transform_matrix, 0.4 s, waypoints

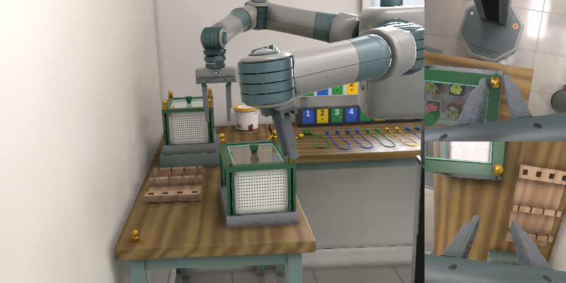R 572 -122 236, 0 0 -100, 99 13 0, 60. L 337 177 201, -22 -11 -97, -43 90 0, 31. Base. Camera 334 1522 586, 15 -96 -25, -99 -14 -5
right matrix: -0.131 0.991 -0.003 0.572 0.991 0.131 -0.001 -0.122 0.000 -0.003 -1.000 0.236; gripper: 0.060
left matrix: -0.875 -0.430 -0.222 0.337 -0.416 0.903 -0.108 0.177 0.247 -0.002 -0.969 0.201; gripper: 0.031
base: 0.000 0.000 0.000

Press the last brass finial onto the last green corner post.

left matrix: -0.888 -0.421 -0.185 0.406 -0.412 0.907 -0.087 0.200 0.204 -0.002 -0.979 0.228
